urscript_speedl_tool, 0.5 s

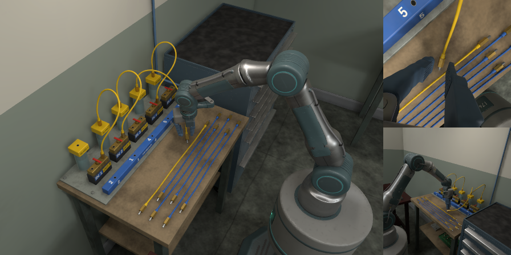R 23 998 994, 7 98 20, 99 -9 9, 29. Base. Camera 1051, 2 70 71, 100 -3 0

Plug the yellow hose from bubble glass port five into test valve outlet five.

speedl(in_tool([0.047, -0.009, 0.075, 0.00, 0.08, 0.01]), a=5)
rq_move(197)
set_base([0.000, 0.000, 0.000])
